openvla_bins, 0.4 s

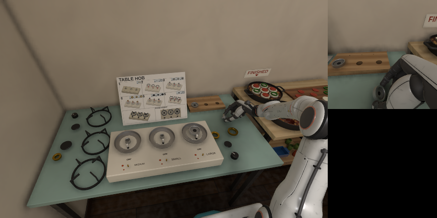R 409 48 1050, -55 54 64, 20 -65 73, 24, tips 21 35 176, 21 99 178, 9 62 105, -14 57 94, -30 56 85. Base. Camera 762, 0 -74 -67

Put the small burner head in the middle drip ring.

128 128 128 128 128 128 37 128 129 127 128 127 128 128 128 128 128 128 128 128 128 128 128 128 128
